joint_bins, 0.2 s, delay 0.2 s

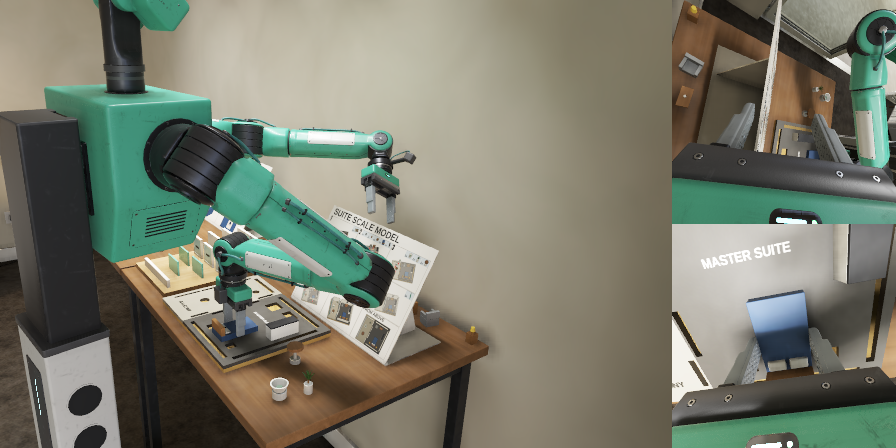R joints 49 22 -104 122 -137 88 113, 270 -23 40, 0 1 -100, -12 -99 -1, 57. L joints 79 -5 -78 42 118 -87 138, 635 -171 301, -47 -52 -71, -86 11 50, 68. Torso joints 765. Base. Camera -410 -1091 757, 65 68 -33, 73 -68 3

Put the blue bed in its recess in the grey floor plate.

128 128 128 128 128 128 128 173 128 128 128 128 128 128 128 158 128 128 128 128
